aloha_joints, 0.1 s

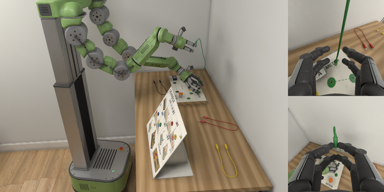R joints -17 26 19 91 43 -91 104, 702 60 402, 72 51 -47, 57 -82 -1, 6, tips 18 -11 146, 18 11 146, -18 5 145, -18 -6 145. L joints 1 22 10 53 54 -43 55, 758 108 98, 76 -40 -51, -41 -91 9, 32, tips 18 24 146, 18 -24 147, -18 -25 146, -18 25 147. Torso joints 784. Base. Camera 688 -1484 980, -17 84 -51, 98 17 -5
[0.020, 0.387, 0.167, 0.928, 0.949, -0.751, 0.958, 0.25, 0.018, 0.024, 0.146, 0.018, -0.024, 0.147, -0.018, -0.025, 0.146, -0.018, 0.025, 0.147, -0.291, 0.460, 0.327, 1.592, 0.758, -1.585, 1.820, 0.05, 0.018, -0.011, 0.146, 0.018, 0.011, 0.146, -0.018, 0.005, 0.145, -0.018, -0.006, 0.145, 0.784, 0.000, 0.000, 0.000]

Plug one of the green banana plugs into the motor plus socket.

[0.022, 0.376, 0.172, 0.939, 0.949, -0.756, 0.962, 0.27, 0.018, 0.025, 0.146, 0.018, -0.025, 0.147, -0.018, -0.026, 0.146, -0.018, 0.026, 0.147, -0.291, 0.460, 0.327, 1.593, 0.758, -1.585, 1.820, 0.00, 0.018, -0.001, 0.142, 0.018, -0.005, 0.139, -0.018, -0.009, 0.138, -0.018, 0.008, 0.138, 0.784, 0.000, 0.000, 0.000]
